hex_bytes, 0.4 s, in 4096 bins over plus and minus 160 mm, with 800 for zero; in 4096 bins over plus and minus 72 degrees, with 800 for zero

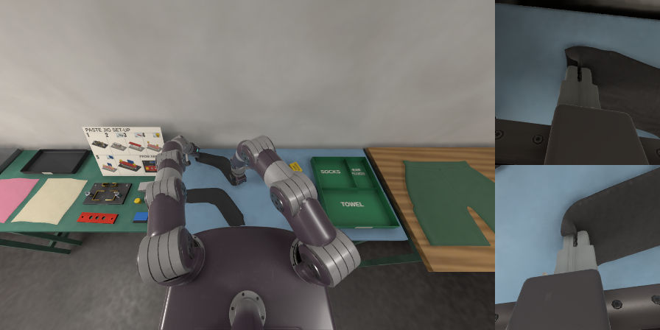R -49 848 460, -3 100 6, -44 -7 90, 3. L -326 845 651, 10 93 35, 99 -7 -11, 3. Base. Head 0 56. Camera 862, 0 83 56, 100 0 0

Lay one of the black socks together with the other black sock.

83372E3C185A8007FDFB68498A93C88A4741825F52800800800800800
